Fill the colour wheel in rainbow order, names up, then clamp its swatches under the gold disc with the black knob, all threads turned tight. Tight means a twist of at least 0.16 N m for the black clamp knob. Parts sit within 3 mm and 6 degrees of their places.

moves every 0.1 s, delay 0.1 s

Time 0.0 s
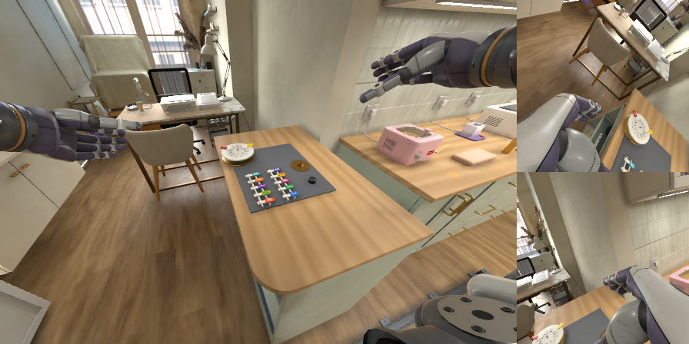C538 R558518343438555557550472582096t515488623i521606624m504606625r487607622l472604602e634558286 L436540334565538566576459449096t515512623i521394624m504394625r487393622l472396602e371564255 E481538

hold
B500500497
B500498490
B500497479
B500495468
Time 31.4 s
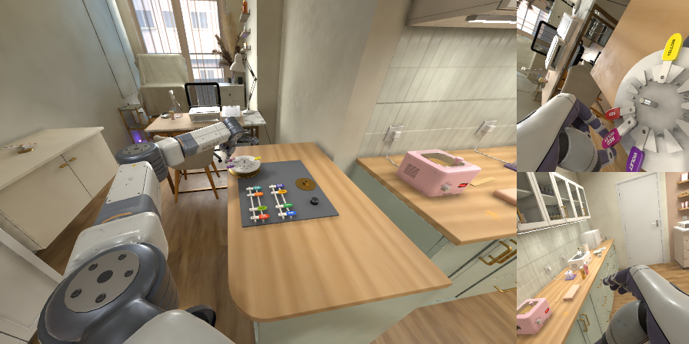C534 R628519236520555581596472495096t515488623i521606624m504606625r487607622l472604602e613559141 L465607437466594499503499400006t515468625i516439626m507456567r490458560l478460555e428561349 E543534

hold
L501501500502500501500
L501502501503500501500
L501504501
L500505501
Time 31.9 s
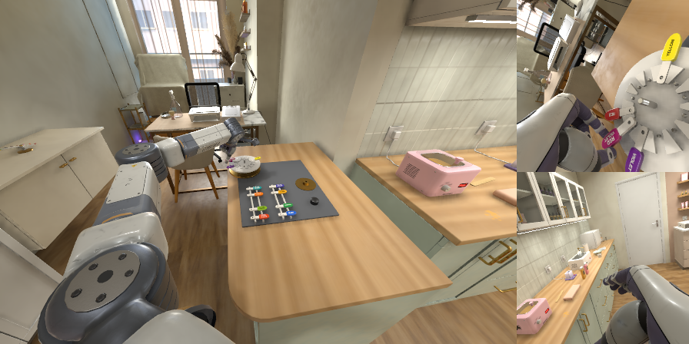C534 R628519236520555581596472495096t515488623i521606624m504606625r487607622l472604602e613559141 L466608437465594501502502400006t515468625i516439626m507456567r490458560l478460555e428562349 E543534

L500506500
L500506500
L500506500
L500505500
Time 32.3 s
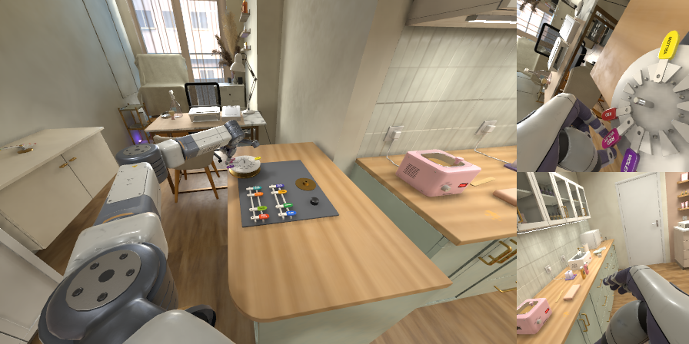C534 R628519236520555581596472495096t515488623i521606624m504606625r487607622l472604602e613559141 L466610437465594501502502400006t515468625i516439626m507456567r490458560l478460555e428562349 E543534

hold
hold
hold
Lt500497499i500503499
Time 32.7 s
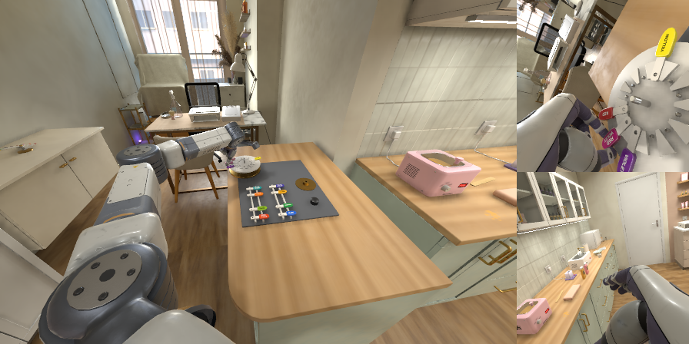C534 R628519236520555581596472495096t515488623i521606624m504606625r487607622l472604602e613559141 L466611437465594501502502400006t515468625i516439626m507456567r490458560l478460555e428563349 E543534

L500500500500500501500t499500500i500501500
Lt500502500i500498500
Lt500504500i500496500
Lt500506500i499493499m500500502r500500502l500500501
Lt500504499i499495499m500501503r500501503l500500502
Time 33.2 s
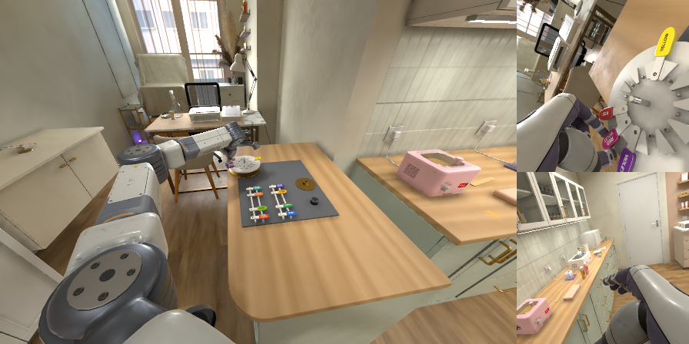C534 R628519236520555581596472495096t515488623i521606624m504606625r487607622l472604602e613559141 L466611437464593501502502400009t515471625i516438626m507456567r490458560l478460555e428563349 E543534

Lt500501500m499501505r500501504
Lt500499500i500501500r500501503l500500502
L500496500t500498500i500501500
L500487500m500500502r500500502l500500502
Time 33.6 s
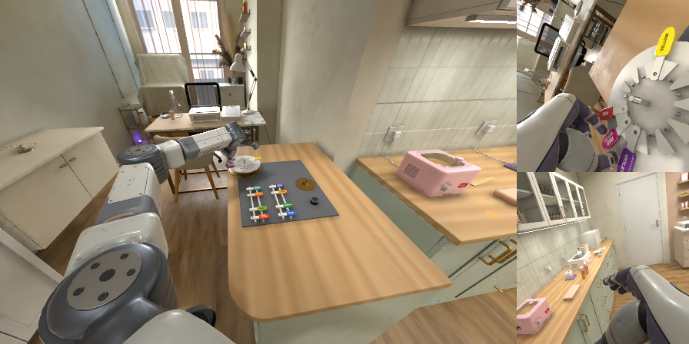C534 R628519236520555581596472495096t515488623i521606624m504606625r487607622l472604602e613559141 L466611437465593501502502400014t515474625i515433625m506457572r490460564l478460557e428563349 E543534

L502482497500503500500l501500501
L504484492500507500500l501500501
L507488485500514500500
L510489479500521500500l500501501
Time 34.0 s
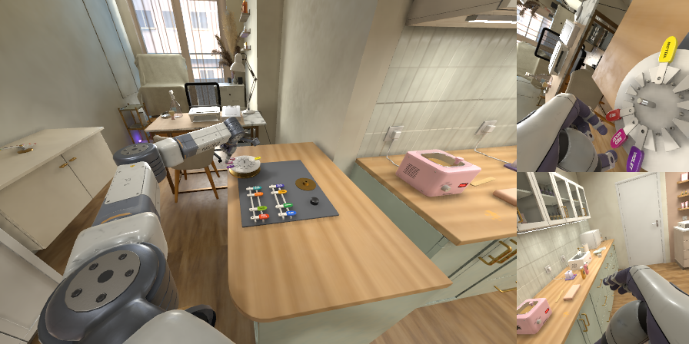C534 R628519236520555581596472495096t515488623i521606624m504606625r487607622l472604602e613559141 L466606436465593503498502400012t515472624i515433625m506457574r490460566l479460559e427561349 E543534

L514490472500528500500
L516491466500534500500
L518493462499537500500
L520494460499538500500
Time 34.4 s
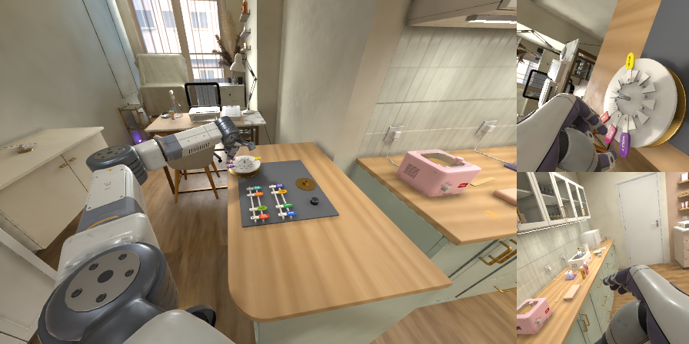C534 R628519236520555581596472495096t515488623i521606624m504606625r487607622l472604602e613559141 L472601426467593516462502407012t515472624i515433625m506457574r490460566l478461560e415560342 E543534

L521496460499538500500
L520497459500539500500
L520498460500538500500
L520499460500538500500
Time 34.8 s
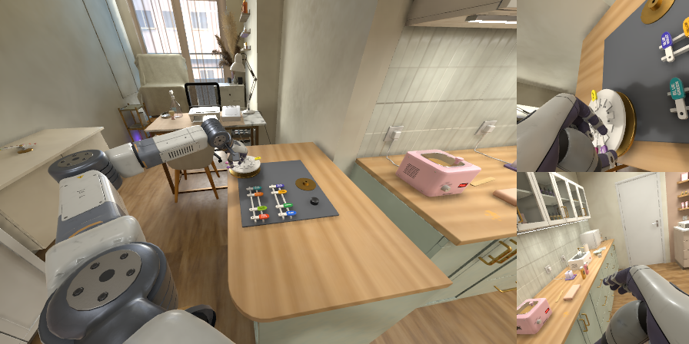C534 R628519236520555581596472495096t515488623i521606624m504606625r487607622l472604602e613559141 L480599410479593530420502439012t515472624i515433625m506457574r490460566l478461560e405559333 E543534

L520501460499538500500
L520502460499538500500
L520502461499539500500
L520503462499539500500
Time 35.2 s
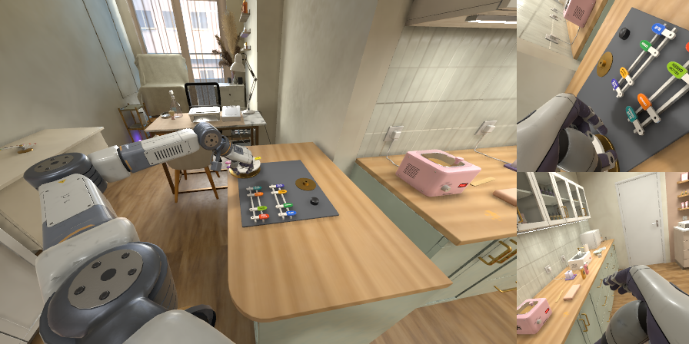C534 R628519236520555581596472495096t515488623i521606624m504606625r487607622l472604602e613559141 L489599394496593537401501488012t515472624i515433625m506457574r490460566l478461560e401558328 E543534

L519504463499538500500
L519506463499538500500
L519507464500539500500
L519508466500539500500
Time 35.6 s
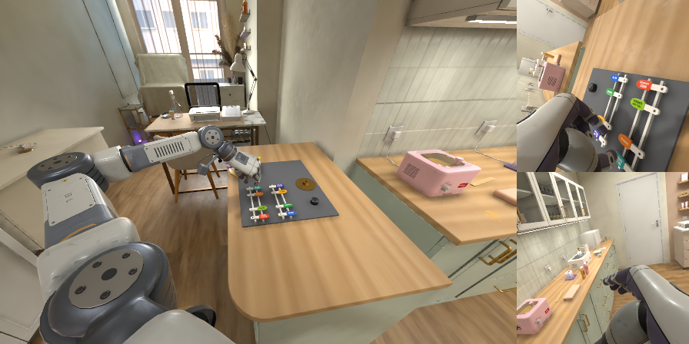C534 R628519236520555581596472495096t515488623i521606624m504606625r487607622l472604602e613559141 L497600379515593534408500540012t515472624i515433625m506457574r490460566l478461560e402559330 E543534

L518510468499539500500
L517512470499538500500
L515514473500537500500e524503522
Re502502502 L513516478500534500500e525501520
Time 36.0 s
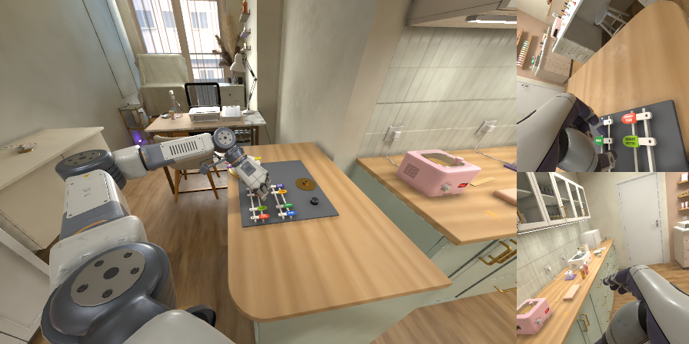C534 R628519236520555581596472495096t515488623i521606624m504606625r487607622l472604602e613559141 L505604365531593522442500581012t515472624i515433625m506457574r490460566l478461560e409560337 E543534

L509516485500529500500
L506516491500523500500
L503512496500515500500
hold
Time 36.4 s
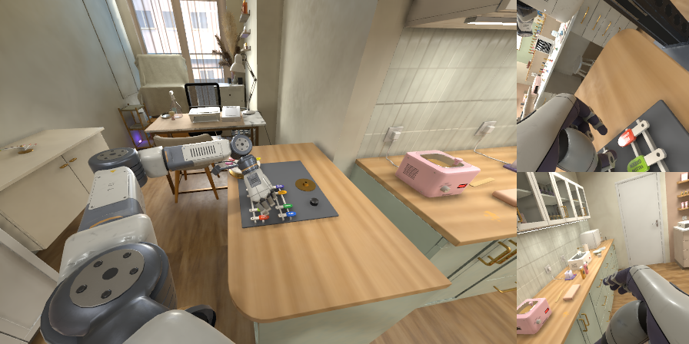C534 R628521236520555581596472495096t515488623i521606624m504606625r487607622l472604602e613560142 L509611358537592508480500598012t515472624i515433625m506457574r490460566l478461560e418562343 E543534

hold
hold
hold
L500500500
L500502500
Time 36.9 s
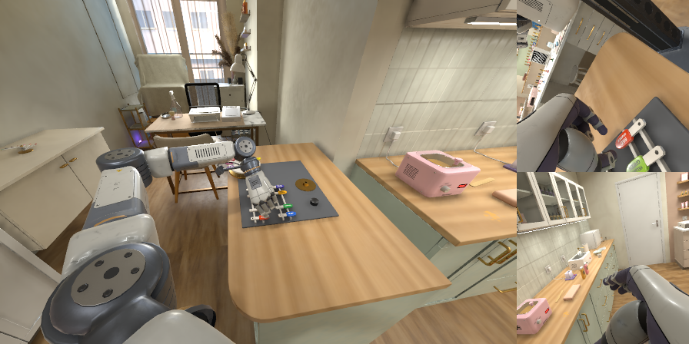C534 R628520236520555581596472495096t515488623i521606624m504606625r487607622l472604602e613560142 L510613357538592506486500599012t515472624i515433625m506457574r490460566l478461560e420563345 E543534

L500504500
L499507500500499501500
L500509501
L500511501
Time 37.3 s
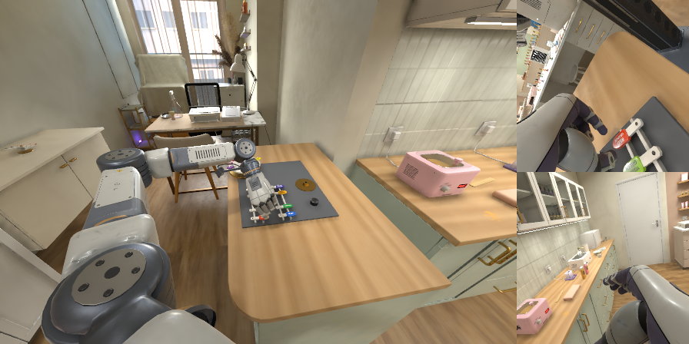C534 R628520236520555581596472495096t515488623i521606624m504606625r487607622l472604602e613560142 L509615357537593506485500599012t515472624i515433625m506457574r490460566l478461560e420563345 E543534

L500511500
L500510500
L500507500
L500505500t500495500i500505500
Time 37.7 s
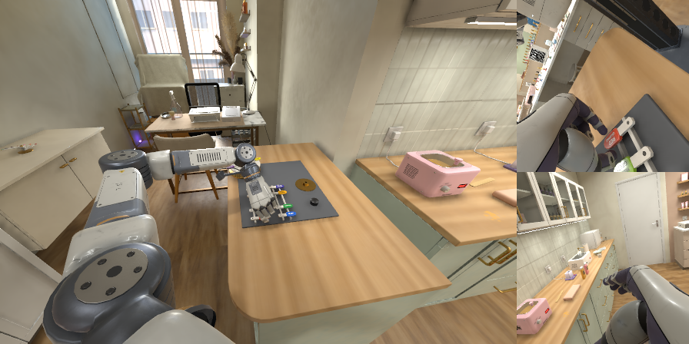C534 R628520236520555581596472495096t515488623i521606624m504606625r487607622l472604602e613560142 L510619357537593506485500599012t515472624i515433625m506457574r490460566l478461560e420564345 E543534

hold
Li500506500
L500500500t500496500i501506500
Lt500497499i500504499
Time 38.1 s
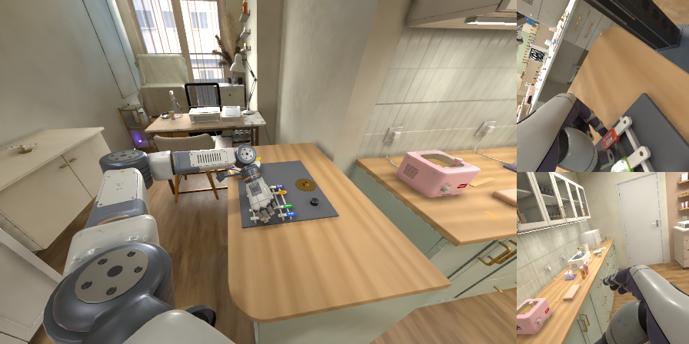C534 R628520236520555581596472495096t515488623i521606624m504606625r487607622l472604602e613560142 L509620357537593506485500599007t515469625i515438626m506457574r490460566l478461560e420564345 E543534

Lt501494498i501506498m500500498r500500497l501499498
Lm500500497
Lt501491498i501508498l501500497
Lm500500497r500500497l500500498
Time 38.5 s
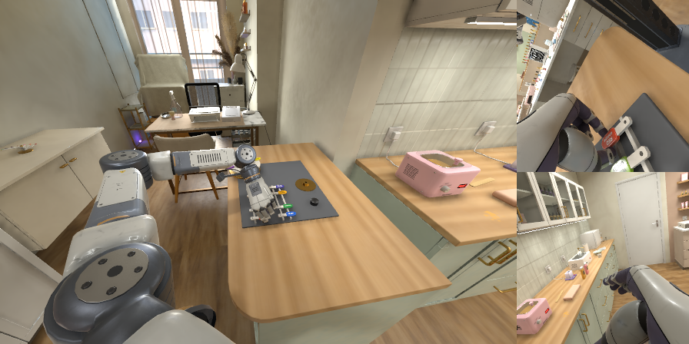C534 R628520236520555581596472495096t515488623i521606624m504606625r487607622l472604602e613560142 L509620357537593506485500599005t515468624i515439626m506457572r490460564l479460558e420564345 E543534

L500499500t500492498m500500497l500500498
L499492502
L498485504500499499500t500493498i501507498m500500497r500499498l500499498
L496481511500494499500t501494499
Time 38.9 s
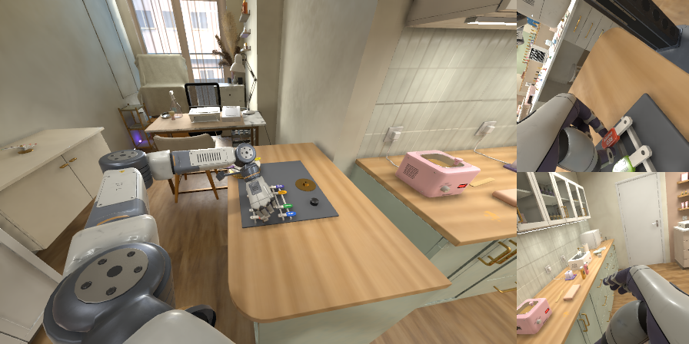C534 R628520236520555581596472495096t515488623i521606624m504606625r487607622l472604602e613560142 L509618358537593506485500599005t515468624i515439626m506457569r490460561l479460556e420564345 E543534

L493481519500488499500m500499498
L489480531500480499500i501506498
L485480541500475499500
L482479551501471499500m500500501
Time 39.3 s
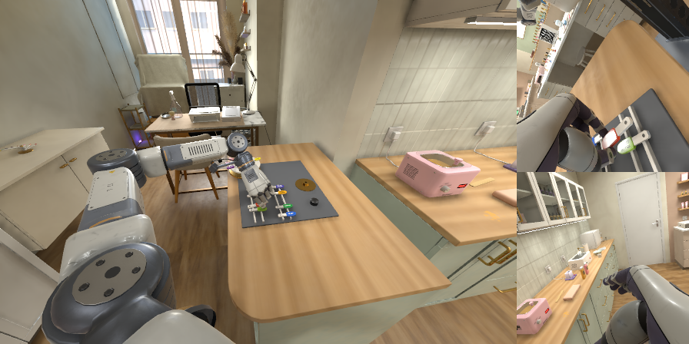C534 R628520236520555581596472495096t515488623i521606624m504606625r487607622l472604602e613560142 L506610367536592513465500594006t515468625i515439626m507456567r491459560l479459554e416562343 E543534

L480480557501469499500
L479482560501468499500
L479484561501468499500
L479486563502467499500r499500501
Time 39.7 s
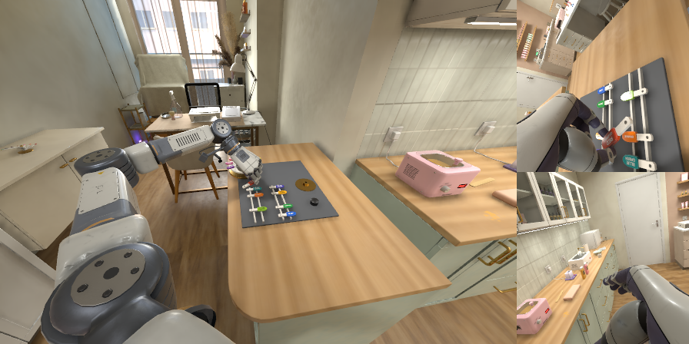C534 R628520236520555581596472495096t515488623i521606624m504606625r487607622l472604602e613560142 L498602391528592528429501570006t515468625i515439626m507456567r491459560l479459554e413561340 E543534

L479489563502467499500
L479491563502466500500
L480494564502465500500
L481497565502465500500
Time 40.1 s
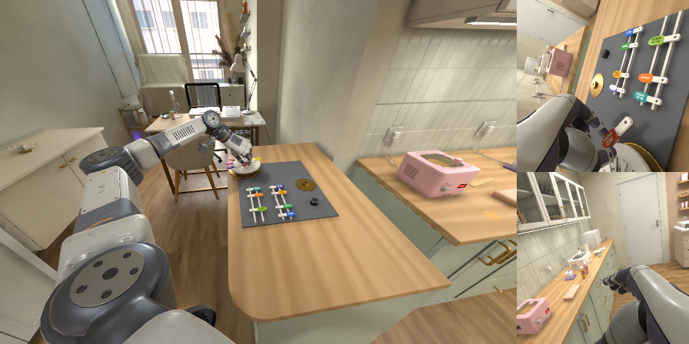C534 R628520236520555581596472495096t515488623i521606624m504606625r487607622l472604602e613560142 L488598417513591539405501531006t515468625i515439626m507456568r490459560l478460554e415561341 E543534

L481500564502465500500
L482505560502465501500
L484510555503466501500
L487517546503469501500
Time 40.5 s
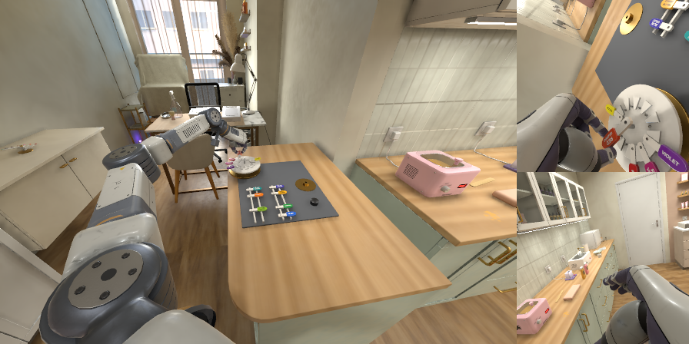C534 R628520236520555581596472495096t515488623i521606624m504606625r487607622l472604602e613560142 L480598442493591542402501482006t515468625i515439626m507456568r490459560l478460554e423562347 E543534

L491521534502474501500
L496523521501481501500e513496507
L499520511501487501500e507492504
L500511504502493501500e501495501
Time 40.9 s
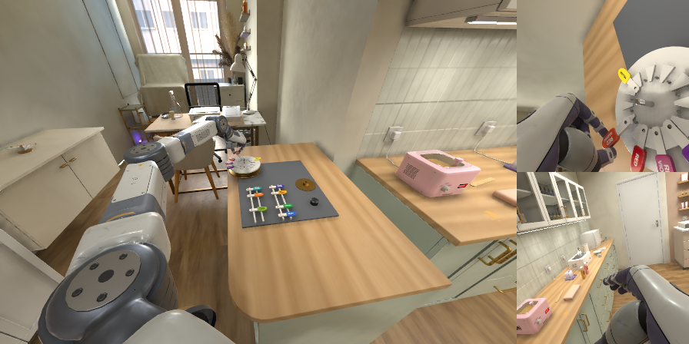C534 R627520236520555581596472495096t515488623i521606624m504606625r487607622l472604602e613559142 L476606454479590538413501451006t515468625i515439626m507456568r490459560l478460554e432562351 E543534

Le499499500
hold
L500501500
L500501500
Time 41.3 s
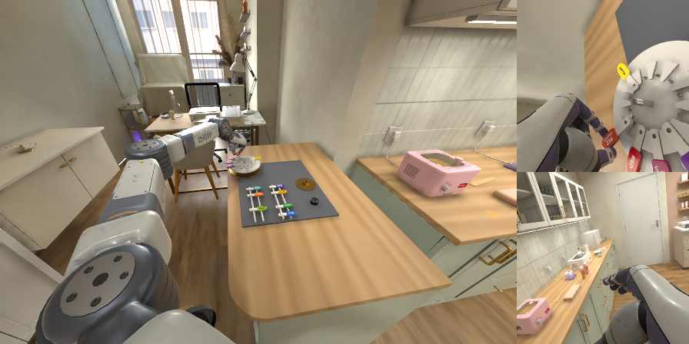C534 R628520236520555581596472495096t515488623i521606624m504606625r487607622l472604602e613559141 L476607455477589539415501448006t515468625i515439626m507456568r490459560l478460554e432560351 E543534

hold
hold
L500501500501498500500
L500502500503497500500
L500504500
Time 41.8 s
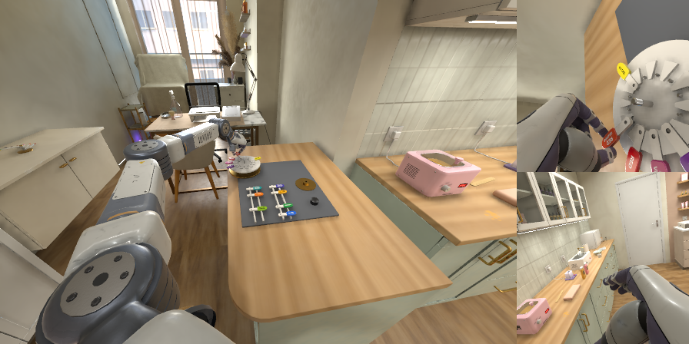C534 R628520236520555581596472495096t515488623i521606624m504606625r487607622l472604602e613559141 L476608455476589539416501446006t515468625i515439626m507456568r490459560l478460554e432560351 E543534

L499505500
L500506500
L501506500
L501505500
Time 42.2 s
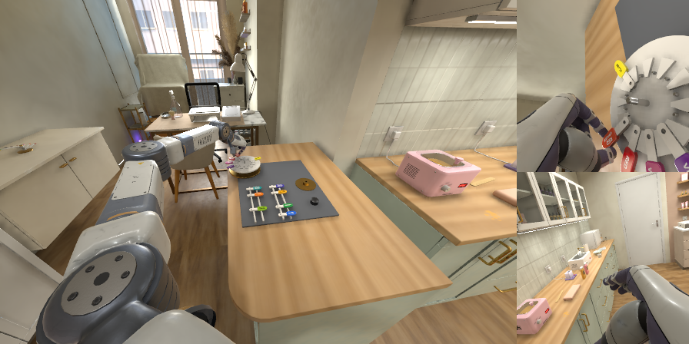C534 R628520236520555581596472495096t515488623i521606624m504606625r487607622l472604602e613559141 L475610455476588541416502446006t515468625i515439626m507456568r490459560l478460554e431561351 E543534

L500504500
hold
L500501500
hold
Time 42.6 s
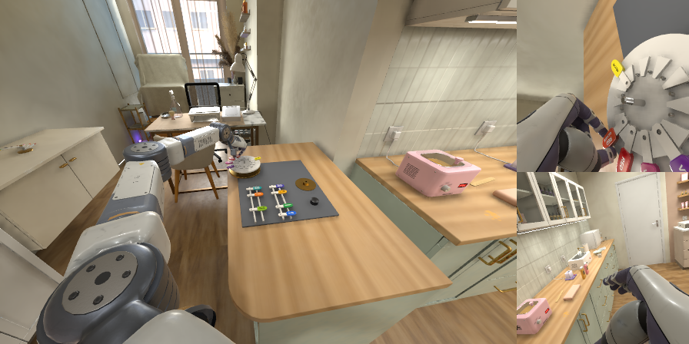C534 R628520236520555581596472495096t515488623i521606624m504606625r487607622l472604602e613559141 L475611455476588541416502446006t515468625i515439626m507456568r490459560l478460554e431561351 E543534

hold
Lt500497499i500503499
L500500500501500500500t501500500i500501500
Lt500502500i500498500
Lt500504500i500496500
Lt500504500i500495500
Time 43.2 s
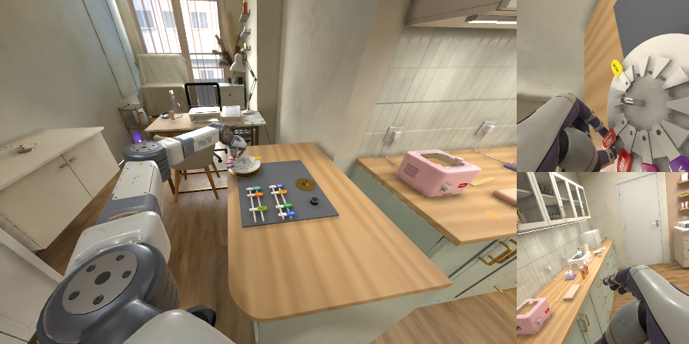C534 R628520236520555581596472495096t515488623i521606624m504606625r487607622l472604602e613559141 L476611455476588541416503446008t515470625i515438626m507456568r490459560l478460554e431561351 E543534

Li500497500m500500501l500500501
Lm500501503r500500502l500501502
Rm500499500 Lm500501504r500501503l501502503
Ri498500500m500485500r500492501l500499501 Lm500501504r500501503
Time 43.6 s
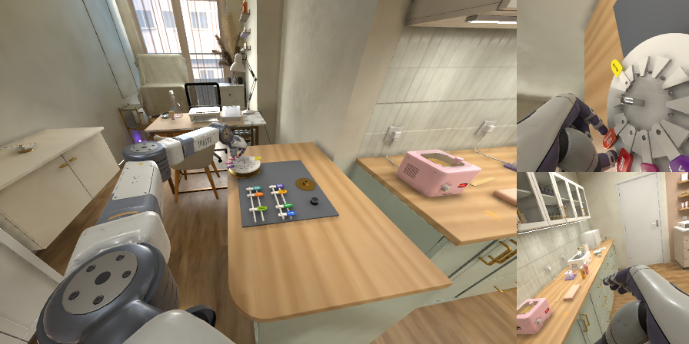C534 R628520236520555581596472495096t515488623i521606624m504606625r487607622l472604602e613559141 L475611455476588541416503446013t515473625i516434626m507456569r490459562l478460556e431561351 E543534

Ri496500500m500453485r500462496l502480507 Lt500499500m500500502r500501503l501501502
Ri495500500m501445465r502437471l505448498 Lm500500502r500500502l500500502
Rm502457453r502446450l507437471 Lm500500502r500500502
Ri498500500m502482464r502473451l505458452
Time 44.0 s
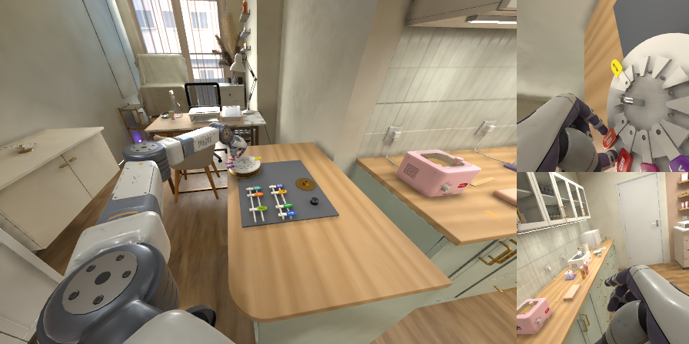C534 R627520236520555581596472495077t515488623i517605624m505554602r488554607l475567607e613559141 L475611455476588541416503446012t515472625i516434626m507457573r490460565l479461559e431561351 E543534

Rr501495472
Rm501499494l500500482
hold
Rt500511501i500489501r500500498l501500498 L500496500
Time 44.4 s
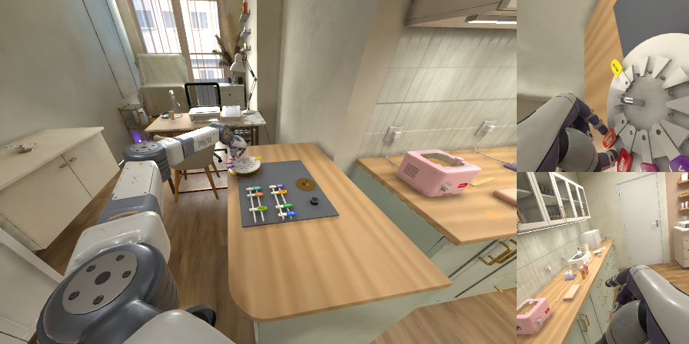C534 R628520236520555581596472495072t515488623i516605624m506544575r490540567l478539561e613559141 L475611455476588541416503446012t515472625i516434626m507457574r490460566l478461559e431561351 E543534

L500488500
Rt500514501i500486501r500500499 L502479496500501500500
Rt500512500i500487500 L505473488500503501500
Rt500513500i500487500 L510471476501507501500
